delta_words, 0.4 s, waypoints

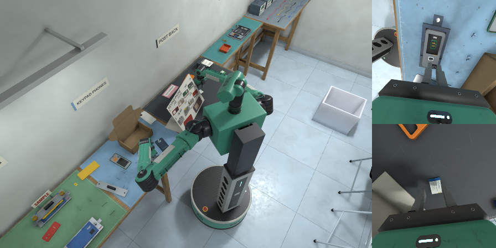R 99 1576 1629, 0 100 0, 75 0 66, 45. L -283 1553 903, 7 99 11, -82 -1 57, 11. Base. Camera 1622, -2 79 61, 100 2 0

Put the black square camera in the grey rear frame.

R right 0 tipaway 0 L right 21 down 21 away 7 cw 1 tipright 1 close 2 B500500500
